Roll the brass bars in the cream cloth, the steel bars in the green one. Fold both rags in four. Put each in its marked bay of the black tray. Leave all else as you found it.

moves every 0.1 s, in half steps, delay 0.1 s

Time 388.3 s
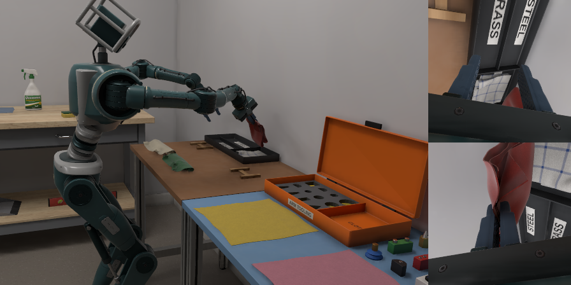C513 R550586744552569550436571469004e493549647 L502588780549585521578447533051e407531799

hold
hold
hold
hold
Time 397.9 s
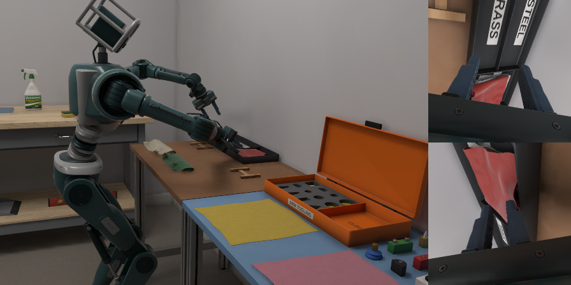C513 R532613732564554555451584475021e492570627 L502588781549585521578447534051e407532799

R480470476493500515503
R480468474493500515500
R480468474496500513503
R480468474494500513500
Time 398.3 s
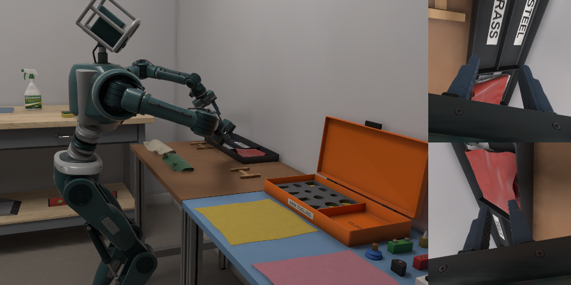C513 R528606726558563552442577472027e494563622 L502588781549585521578447534051e407531799

R480468474493500515503
R480466476493500515500
R485476481496500512500
R493490491
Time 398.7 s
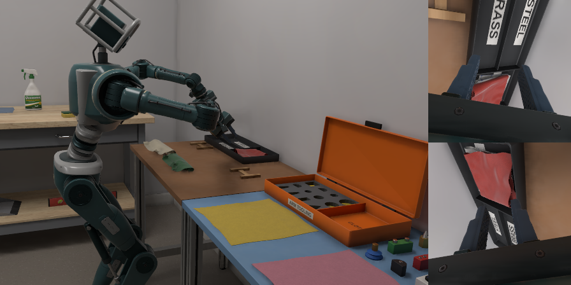C513 R523599721551571549435569469030e495558618 L502588781549585521578447534051e407531799

hold
hold
hold
R496488473495504505503 L485502469499500506503
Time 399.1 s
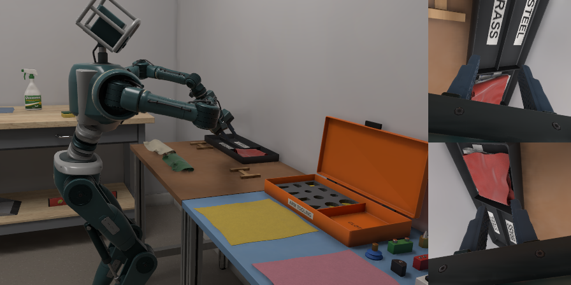C513 R523598720550572549434568468030e495558617 L502588781549585521578447534051e407532799

R493478446490506511504 L471504441496500512507
R492472438490506511500 L465504429496502513500
R490476440488508510500 L465504431493502515503
R490476440488508512500 L466506434493500515500
